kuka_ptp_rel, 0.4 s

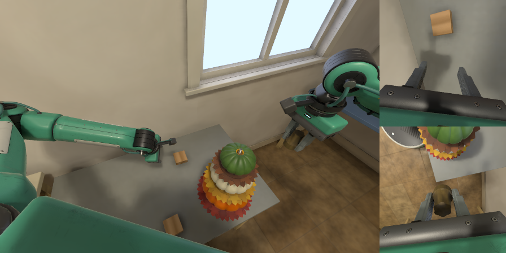R joints 91 50 -75 122 -82 103 -51, 472 -203 445, 0 0 -100, 82 57 0, 37. L joints 77 58 -108 125 -137 66 3, 496 261 176, 37 2 -93, -91 -22 -36, 61. Torso joints 721. Base. Camera 133 20 792, 67 17 -72, 24 -97 0

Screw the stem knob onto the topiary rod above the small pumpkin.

R: PTP_REL {A1 8.49, A2 -6.34, A3 -1.91, A4 -1.42, A5 7.27, A6 -0.01, A7 -9.84}
R: GRIP(30.8)
L: PTP_REL {A1 0.13, A2 0.04, A3 0.05, A4 0.14, A5 0.14, A6 0.13, A7 -0.03}
SET_torso({t1 -1.6})
